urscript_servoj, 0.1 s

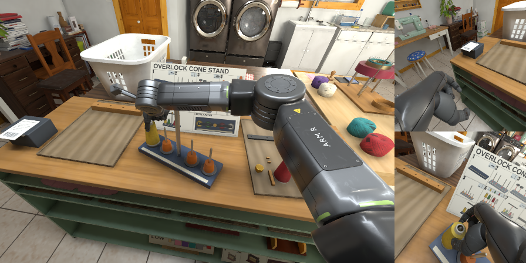R joints 101 20 -102 78 59 -70 103, 651 -66 924, 13 23 -97, 86 -50 0, 21, tips 15 22 124, 15 72 125, 7 45 62, -10 42 56, -22 41 51. L joints 76 91 -75 119 63 -47 78, 468 392 932, 24 -40 -88, -87 -50 0, 26, tips 15 -19 124, 15 -75 126, 7 -43 74, -10 -41 66, -21 -39 60. Torso joints 240. Base. Head -22 36. Camera 118 -30 1337, 69 -30 -66, -37 -93 3
servoj([1.7696, 0.3423, -1.7717, 1.3670, 1.0263, -1.2281, 1.7928]) # right
rq_move(199) # right
set_thumb([0.015, 0.022, 0.124]) # right
set_index([0.015, 0.072, 0.125]) # right
set_middle([0.007, 0.045, 0.062]) # right
set_ring([-0.010, 0.042, 0.056]) # right
set_little([-0.022, 0.041, 0.051]) # right
servoj([1.3208, 1.5960, -1.3010, 2.0798, 1.1010, -0.8197, 1.3645]) # left
rq_move(187) # left
set_thumb([0.015, -0.019, 0.124]) # left
set_index([0.015, -0.075, 0.126]) # left
set_middle([0.007, -0.043, 0.074]) # left
set_ring([-0.010, -0.041, 0.066]) # left
set_little([-0.021, -0.039, 0.060]) # left
set_torso([0.240])
set_base([0.000, 0.000, 0.0000])
set_head([-0.3810, 0.6335])

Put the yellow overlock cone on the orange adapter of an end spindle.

servoj([1.7686, 0.3435, -1.7723, 1.3685, 1.0264, -1.2284, 1.7929]) # right
rq_move(194) # right
set_thumb([0.015, 0.021, 0.124]) # right
set_index([0.015, 0.073, 0.125]) # right
set_little([-0.021, 0.041, 0.051]) # right
servoj([1.3209, 1.5947, -1.3007, 2.0791, 1.1012, -0.8206, 1.3644]) # left
rq_move(185) # left
set_index([0.015, -0.076, 0.125]) # left
set_middle([0.007, -0.044, 0.073]) # left
set_base([0.000, 0.000, 0.0005])
